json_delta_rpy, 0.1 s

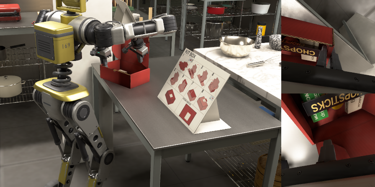R 467 -75 930, 44 21 -87, 3 97 24, 0. L 377 129 865, 23 0 -97, 2 100 0, 9. Base. Camera -1069 -1391 1583, 70 60 -39, 66 -75 2

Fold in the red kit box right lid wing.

{"right": {"position": {"x": 4.8, "y": 2.7, "z": 0.5}, "rotation": {"roll": -1.1, "pitch": -0.5, "yaw": -0.2}}, "left": {"grip": 0.00}}
